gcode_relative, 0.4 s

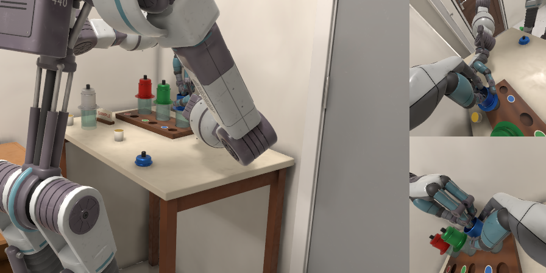R 797 210 113, 33 91 -25, 94 -34 -1, 30, tips 22 21 153, 23 89 155, 9 56 79. L 798 218 161, -1 2 -100, 35 94 1, 9, tips 21 -42 153, 34 -73 154, 9 -70 154. Base. Camera -804 -813 581, 82 48 -30, 51 -86 4

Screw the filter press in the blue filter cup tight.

T1 G91 G1 X0.0 Y0.0 Z0.0 A0.0 B0.0 C0.0 S14.8
T2 G91 G1 X-1.3 Y-0.8 Z2.0 A0.3 B0.0 C42.5 S11.7
T2 M100 (middle) 0.0 -2.4 0.0
